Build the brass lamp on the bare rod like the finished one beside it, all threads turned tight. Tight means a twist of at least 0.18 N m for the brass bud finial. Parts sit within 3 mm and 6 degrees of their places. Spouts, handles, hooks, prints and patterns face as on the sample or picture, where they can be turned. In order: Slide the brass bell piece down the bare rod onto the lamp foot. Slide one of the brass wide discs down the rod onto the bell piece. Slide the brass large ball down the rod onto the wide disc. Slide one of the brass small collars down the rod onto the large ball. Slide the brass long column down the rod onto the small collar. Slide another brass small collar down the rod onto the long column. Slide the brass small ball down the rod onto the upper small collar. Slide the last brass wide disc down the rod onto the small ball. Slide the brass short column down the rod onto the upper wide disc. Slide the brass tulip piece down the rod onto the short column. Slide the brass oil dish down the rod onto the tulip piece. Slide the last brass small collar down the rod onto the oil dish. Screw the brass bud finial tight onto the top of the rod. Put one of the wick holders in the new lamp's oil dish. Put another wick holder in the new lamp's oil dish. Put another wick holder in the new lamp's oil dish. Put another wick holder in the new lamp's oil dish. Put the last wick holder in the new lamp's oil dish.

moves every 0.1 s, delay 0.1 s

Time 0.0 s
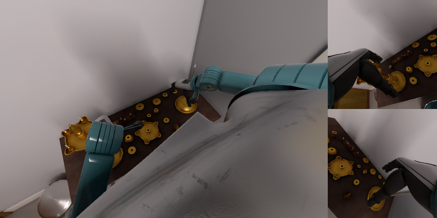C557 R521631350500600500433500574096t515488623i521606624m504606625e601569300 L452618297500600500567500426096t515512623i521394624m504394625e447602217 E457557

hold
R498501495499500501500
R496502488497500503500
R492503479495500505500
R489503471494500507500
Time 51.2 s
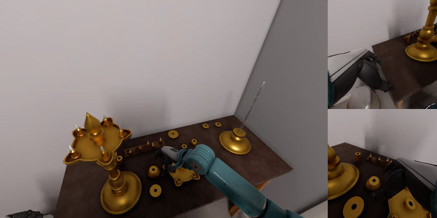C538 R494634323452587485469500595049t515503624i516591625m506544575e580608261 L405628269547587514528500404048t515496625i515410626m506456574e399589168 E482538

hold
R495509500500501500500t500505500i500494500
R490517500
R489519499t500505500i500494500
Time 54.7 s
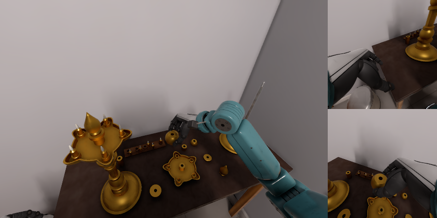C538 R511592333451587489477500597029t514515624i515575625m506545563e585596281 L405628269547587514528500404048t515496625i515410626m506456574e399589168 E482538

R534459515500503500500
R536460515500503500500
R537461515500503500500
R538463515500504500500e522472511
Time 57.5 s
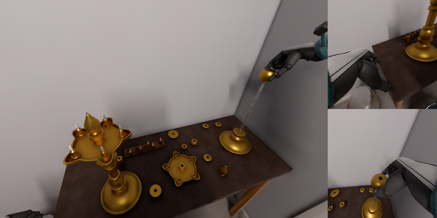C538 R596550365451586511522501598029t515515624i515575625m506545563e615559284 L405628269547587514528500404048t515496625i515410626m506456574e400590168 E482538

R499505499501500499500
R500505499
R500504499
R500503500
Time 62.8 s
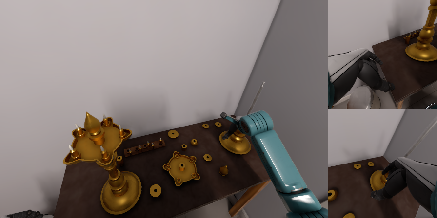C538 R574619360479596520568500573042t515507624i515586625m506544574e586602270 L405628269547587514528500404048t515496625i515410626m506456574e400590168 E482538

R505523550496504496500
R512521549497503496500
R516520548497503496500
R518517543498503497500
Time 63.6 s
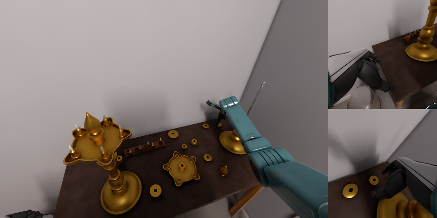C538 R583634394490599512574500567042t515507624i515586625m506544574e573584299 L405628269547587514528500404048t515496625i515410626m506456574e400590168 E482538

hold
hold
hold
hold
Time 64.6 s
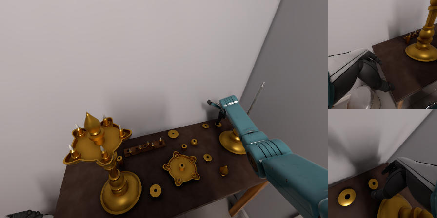C538 R585635396489599512574500567042t515507624i515586625m506544574e573583300 L405628269547587514528500404048t515496625i515410626m506456574e400590168 E482538

R500514504t500508500i501491500
R499516504t500501500i500497500
R499513503t500505500i500496500m500500499
R499512501t500501500i500498500m500500501
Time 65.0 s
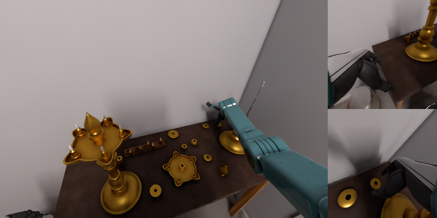C538 R585640397489599512574500567036t515511624i515581625m506544574e570581303 L405628269547587514528500404048t515496625i515410626m506456574e400590168 E482538

R500510501t500503500i500495500m500500501
R500508500t500504500i500495500
R500506500t500504500
R500504500t500504500
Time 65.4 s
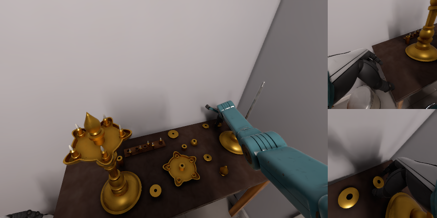C538 R584644397489599511574500567029t515515624i515576625m506544575e569579304 L405628269547587514528500404048t515496625i515410626m506456574e400590168 E482538

R500503500i500497500m500500499
Rt500508499i500491499m500500497
Rt501514498i501487498
Rt500501500i500503500m500500501
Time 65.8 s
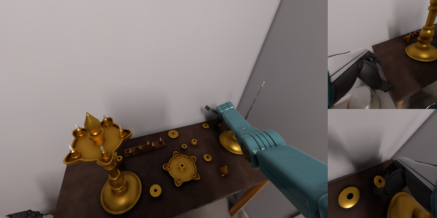C538 R584645398489599512574500567022t515520624i515570625m506544573e568578304 L405628269547587514528500404048t515496625i515410626m506456574e400590168 E482538

Ri500506500
Rt500501500i500499500
Rt500507499i500490499m500500499
R500500500t500512498i501485498m500500497
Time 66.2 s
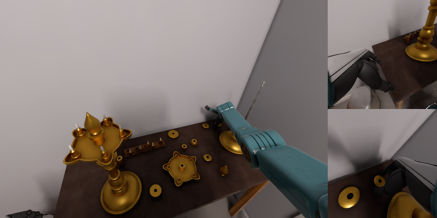C538 R584645398489599512574500567022t515521624i515572625m506544574e568578304 L405628269547587514528500404048t515496625i515410626m506456574e400590168 E482538

Rt501514497i502486497m500500497
Rt501515497i502486497m500500497
Rt501515497m500500497
Rm500500497
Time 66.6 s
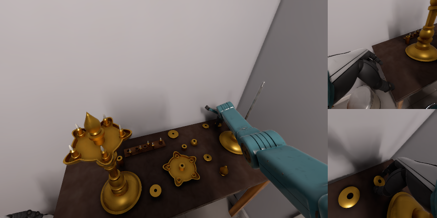C538 R584645397489599512574500567019t515522624i516569625m506544570e568579304 L405628269547587514528500404048t515496625i515410626m506456574e400590168 E482538

Rm500500497
hold
Rm500500497
hold
Rm500500497
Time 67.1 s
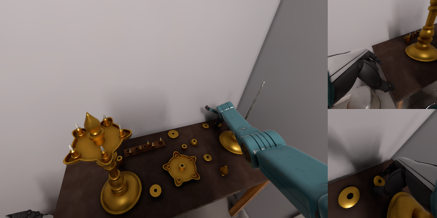C538 R584645397489599512574500567019t515522624i516569625m506544565e568579304 L405628269547587514528500404048t515496625i515410626m506456574e400590168 E482538

R500498500
R500494500500499500500
R498487500500498500500m500501499
R495480499500497500500
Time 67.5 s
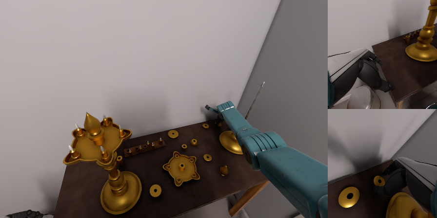C538 R584642397489599511573500568019t515522624i515569625m506544563e570580303 L405628269547587514528500404048t515496625i515410626m506456574e400590168 E482538

R491470497500495500500
R488461495500494500500
R487454492500492500500
R487450491500491500500e514502493
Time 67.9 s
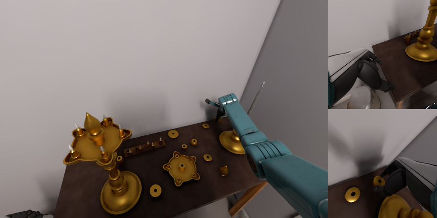C538 R579627395489599511567500574020t515522624i515569625m506545563e574585298 L405628269547587514528500404048t515496625i515410626m506456574e400590168 E482538

R488448490500490500500
R489447489500489500500
R492447488500488500500
R494446487499488500500
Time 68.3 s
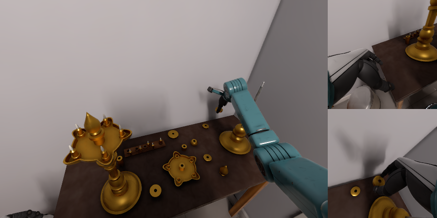C538 R575605391488599510555499584020t515522624i515569625m506545563e579584298 L405628269547587514528500404048t515496625i515410626m506456574e400590168 E482538

R497446487499488501500
R500446487500487501500
R503446486500486500500
R506446486500485500500
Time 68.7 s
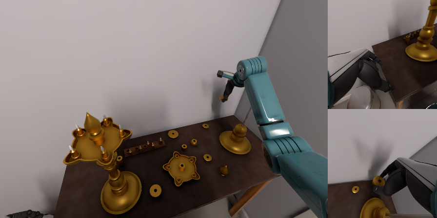C538 R574582385486599507538499593020t515522624i515569625m506545563e584577300 L405628269547587514528500404048t515496625i515410626m506456574e400590168 E482538

R511447487499484500500
R514449487499484501500
R519451487500483501500
R524453487500482500500
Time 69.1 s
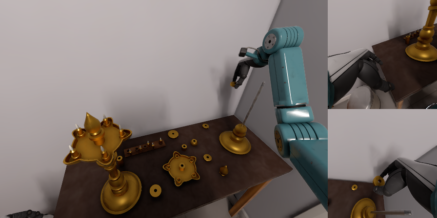C538 R580561379484599503515500599020t515522624i515569625m506545563e589565304 L405628269547587514528500404048t515496625i515410626m506456574e400590168 E482538

R529460486500481500500
R532470484500482500500e528470492
R530486480500485500500e535482482
R524501477500489500500e534495477
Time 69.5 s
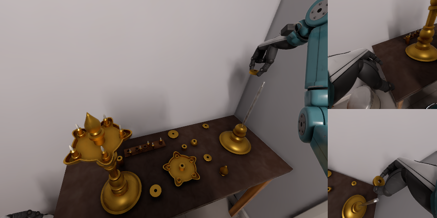C538 R592548371485599499489499599020t515522624i515569625m506545563e600554301 L405628269547587514528500404048t515496625i515410626m506456574e400590168 E482538

R514510481500494500500e528503477
R506510488500497500500e520503481
R501506494e510501490
hold
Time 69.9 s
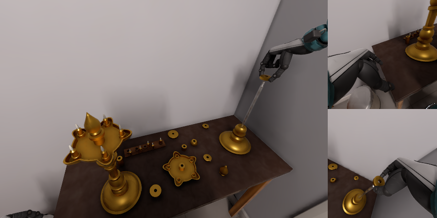C538 R596552366485599498483499598020t515522624i515569625m506545563e609555293 L405628269547587514528500404048t515496625i515410626m506456574e400590168 E482538

R500500500
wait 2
R500502500
R500504500
R500506500
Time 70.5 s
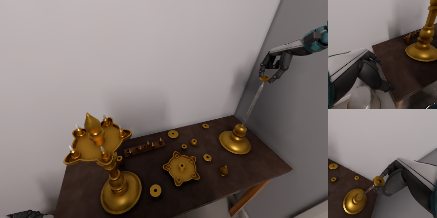C538 R596552365485599498483499599020t515522624i515569625m506545563e609556293 L405628269547587514528500404048t515496625i515410626m506456574e400590168 E482538

R500506500
R500505500
R500505499
R500504499
